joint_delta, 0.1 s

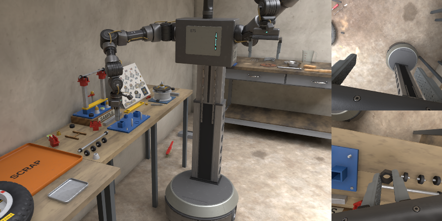R joints 87 46 -122 91 -56 -2 24, 501 -390 138, 0 0 -100, 93 36 0, 21. L joints -26 140 38 112 -72 40 146, 448 374 540, 0 0 -100, 0 -100 0, 110. Torso joints 902. Base. Camera 1885 479 785, -87 -36 -35, -38 93 0

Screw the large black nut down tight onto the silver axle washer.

R512517491538498487284479 L502501500498498502498500 T498 B500500500
